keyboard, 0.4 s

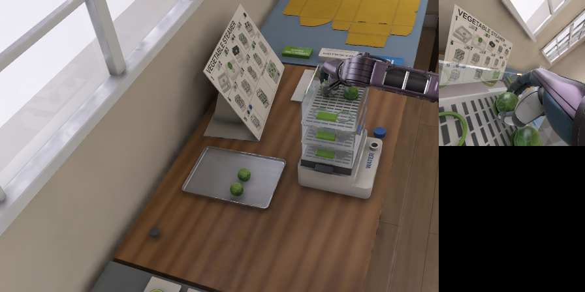R 194 799 1065, -8 95 30, -24 -31 92, 32, tips 13 16 104, 20 61 105, 5 61 105, -9 36 47, -18 35 42. Base. Camera 1057, -9 67 73, 99 13 0

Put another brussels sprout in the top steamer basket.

> a1 x1 thumb 0 -12 2 index 0 6 1 middle 0 5 1
